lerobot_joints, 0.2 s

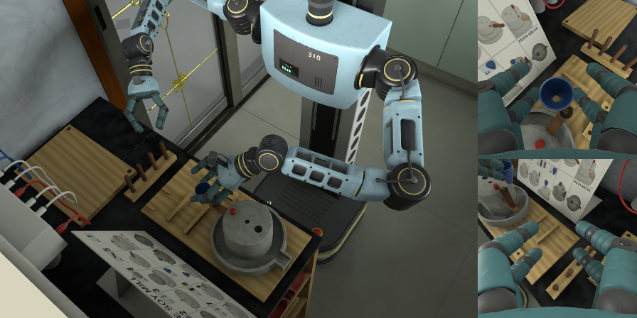R joints 68 100 -70 126 -59 33 -125, 473 -268 1040, 60 60 -53, 71 -71 0, 41, tips 19 -28 131, 19 29 132, -19 28 131, -19 -28 131. L joints 72 38 -72 112 -122 50 -64, 535 -31 1026, 52 -63 -57, -77 -64 0, 64, tips 19 40 131, 19 -40 131, -19 -28 133, -19 26 134. Torso joints 671. Base. Camera 891 457 1996, -41 -39 -83, -61 79 -8
{"right_j1.pos": 68.1, "right_j2.pos": 99.9, "right_j3.pos": -70.0, "right_j4.pos": 126.2, "right_j5.pos": -59.1, "right_j6.pos": 33.1, "right_j7.pos": -124.8, "right_grip.pos": 37, "right_thumb_x.pos": 18.6, "right_thumb_y.pos": -28.4, "right_thumb_z.pos": 131.4, "right_index_x.pos": 18.6, "right_index_y.pos": 28.7, "right_index_z.pos": 131.6, "right_middle_x.pos": -18.6, "right_middle_y.pos": 28.0, "right_middle_z.pos": 131.0, "right_ring_x.pos": -18.6, "right_ring_y.pos": -27.7, "right_ring_z.pos": 131.1, "left_j1.pos": 72.2, "left_j2.pos": 37.8, "left_j3.pos": -71.7, "left_j4.pos": 112.2, "left_j5.pos": -122.3, "left_j6.pos": 50.4, "left_j7.pos": -63.5, "left_grip.pos": 57, "left_thumb_x.pos": 18.6, "left_thumb_y.pos": 40.3, "left_thumb_z.pos": 130.7, "left_index_x.pos": 18.6, "left_index_y.pos": -39.6, "left_index_z.pos": 131.0, "left_middle_x.pos": -18.6, "left_middle_y.pos": -28.1, "left_middle_z.pos": 133.4, "left_ring_x.pos": -18.6, "left_ring_y.pos": 26.0, "left_ring_z.pos": 133.6, "t1.pos": 670.8, "forward.pos": 0.0, "left.pos": 0.0, "turn_left.pos": 0.0}

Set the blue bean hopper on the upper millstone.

{"right_j1.pos": 68.1, "right_j2.pos": 100.0, "right_j3.pos": -70.0, "right_j4.pos": 126.2, "right_j5.pos": -59.2, "right_j6.pos": 33.1, "right_j7.pos": -124.8, "right_grip.pos": 37, "right_thumb_x.pos": 18.6, "right_thumb_y.pos": -28.3, "right_thumb_z.pos": 131.4, "right_index_x.pos": 18.6, "right_index_y.pos": 28.4, "right_index_z.pos": 131.5, "right_middle_x.pos": -18.6, "right_middle_y.pos": 27.7, "right_middle_z.pos": 130.9, "right_ring_x.pos": -18.6, "right_ring_y.pos": -27.7, "right_ring_z.pos": 131.0, "left_j1.pos": 71.5, "left_j2.pos": 51.7, "left_j3.pos": -68.3, "left_j4.pos": 119.0, "left_j5.pos": -111.7, "left_j6.pos": 48.5, "left_j7.pos": -71.7, "left_grip.pos": 57, "left_thumb_x.pos": 18.6, "left_thumb_y.pos": 40.1, "left_thumb_z.pos": 130.7, "left_index_x.pos": 18.6, "left_index_y.pos": -40.6, "left_index_z.pos": 130.9, "left_middle_x.pos": -18.6, "left_middle_y.pos": -15.4, "left_middle_z.pos": 130.9, "left_ring_x.pos": -18.6, "left_ring_y.pos": 14.2, "left_ring_z.pos": 131.2, "t1.pos": 670.8, "forward.pos": 0.0, "left.pos": -0.1, "turn_left.pos": 0.0}
